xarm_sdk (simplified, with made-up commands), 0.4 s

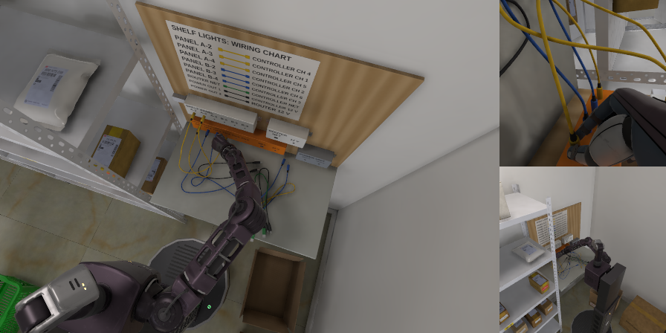R 663 -70 949, 69 0 -72, 0 100 0, 2, tips 11 28 105, 13 48 106, 6 37 56, -8 35 49, -18 34 45. Base. Camera 250 -314 1977, 31 10 -94, 31 -95 1
arm.set_servo_cartesian([663.0, -70.4, 948.6, -179.9, 43.6, -179.7])
arm.set_gripper_position(18)
arm.move_thumb(11.3, 28.4, 104.9)
arm.move_index(13.3, 48.1, 105.8)
arm.move_middle(5.8, 37.3, 55.5)
arm.move_ring(-8.3, 35.3, 49.3)
arm.move_little(-17.9, 33.6, 44.7)
base.move(0.0, 0.0, 0.0)

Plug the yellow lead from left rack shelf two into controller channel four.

arm.set_servo_cartesian([666.7, -70.7, 948.6, -180.1, 43.4, -178.6])
arm.set_gripper_position(0)
arm.move_thumb(11.9, 42.3, 100.2)
arm.move_index(15.6, 35.6, 101.2)
arm.move_middle(5.8, 37.3, 53.5)
arm.move_ring(-8.3, 35.8, 47.8)
arm.move_little(-17.9, 34.6, 44.2)
